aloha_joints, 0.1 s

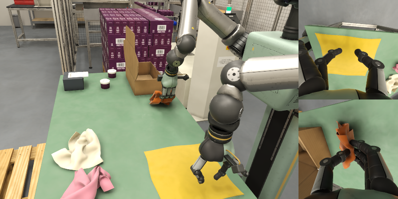R joints 130 19 -133 116 -74 21 82, 472 -236 84, 0 -38 -92, 2 92 -38, 0, tips 0 -4 141, 23 13 147, 0 13 148, -23 13 146. L joints 132 43 -136 104 -69 25 -37, 527 313 95, -1 0 -100, 100 -1 -1, 32, tips 0 26 145, 23 -103 129, 0 -24 146, -23 -102 129. Torso joints 655. Base. Camera 836 689 587, -26 -84 -48, -96 27 4
[2.297, 0.756, -2.376, 1.813, -1.201, 0.431, -0.654, 0.25, 0.000, 0.026, 0.145, 0.023, -0.103, 0.129, 0.000, -0.024, 0.146, -0.023, -0.102, 0.129, 2.277, 0.340, -2.329, 2.019, -1.286, 0.365, 1.427, 0.00, 0.000, -0.004, 0.141, 0.023, 0.013, 0.147, 0.000, 0.013, 0.148, -0.023, 0.013, 0.146, 0.655, 0.000, 0.000, 0.000]

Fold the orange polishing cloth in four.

[2.298, 0.757, -2.376, 1.813, -1.201, 0.432, -0.654, 0.25, 0.000, 0.026, 0.145, 0.023, -0.102, 0.129, 0.000, -0.024, 0.146, -0.023, -0.102, 0.129, 2.242, 0.291, -2.315, 2.001, -1.290, 0.359, 1.462, 0.00, 0.000, 0.013, 0.130, 0.023, 0.013, 0.147, 0.000, -0.008, 0.139, -0.023, 0.013, 0.146, 0.655, 0.000, 0.000, 0.000]
